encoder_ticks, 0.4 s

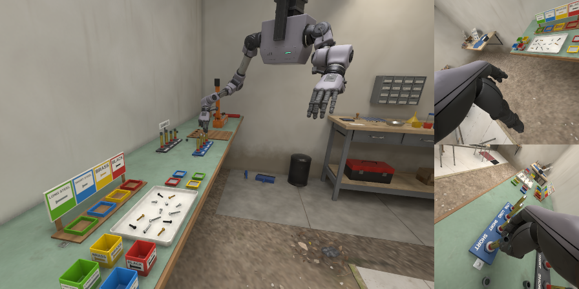R joints -19 31 95 57 -47 -45, 334 -388 94, -2 0 -100, 82 57 -1, 11, tips 15 34 124, 22 60 125, 5 60 125, -12 42 56, -27 39 51. L joints 25 25 91 25 -79 1, 592 424 353, 0 0 -100, -100 0 0, 96, tips 15 12 123, 26 -105 124, 5 -106 125, -16 -106 122, -40 -102 103. Torso joints 717. Base. Camera 1387 642 464, -72 -63 -31, -66 75 2
1831,2402,3127,2692,1517,1534,11,15,34,124,22,60,125,5,60,125,-12,42,56,-27,39,51,2327,2331,3087,2331,1152,2055,96,15,12,123,26,-105,124,5,-106,125,-16,-106,122,-40,-102,103,717,0,0,2048

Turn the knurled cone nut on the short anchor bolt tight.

1777,2244,3148,2098,1627,2274,0,18,46,120,21,53,123,5,54,123,-12,43,56,-27,40,51,2327,2330,3088,2329,1152,2055,96,15,12,123,26,-105,124,5,-106,125,-16,-106,122,-40,-102,103,717,0,0,2048
